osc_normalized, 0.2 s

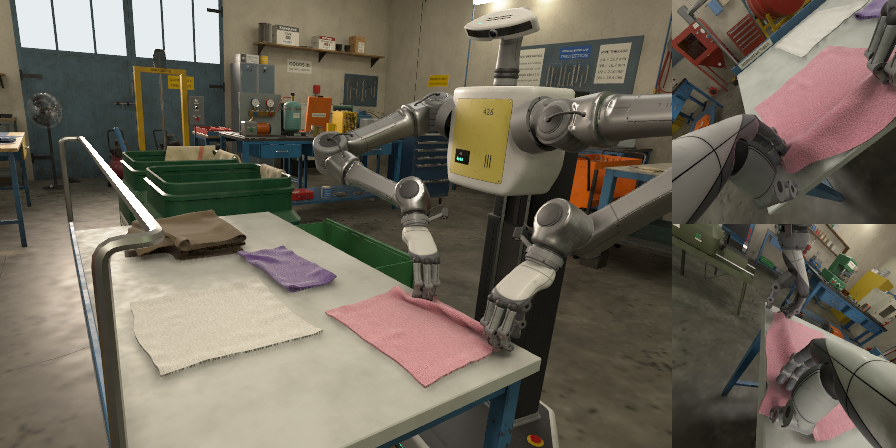R 389 187 822, 0 0 -100, 31 95 0, 32, tips 15 27 134, 25 75 136, 7 75 135, -11 76 131. L 361 420 825, -12 -1 -99, -99 -10 12, 35, tips 15 -28 134, 25 -81 135, 6 -77 134, -11 -74 131. Base. Camera 977 976 1236, -40 -88 -26, -92 40 4

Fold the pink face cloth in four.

[0.002, -0.002, 0.051, 0.000, 0.000, 0.000, 0.39, 0.001, -0.025, -0.001, 0.000, 0.017, 0.000, 0.000, 0.019, -0.001, -0.001, 0.016, -0.001, 0.000, 0.004, 0.037, 0.000, 0.000, 0.000, 0.24, -0.011, 0.048, 0.000, -0.005, -0.023, 0.002, 0.000, -0.037, -0.002, 0.000, -0.040, 0.000, 0.000, 0.000, 0.000]
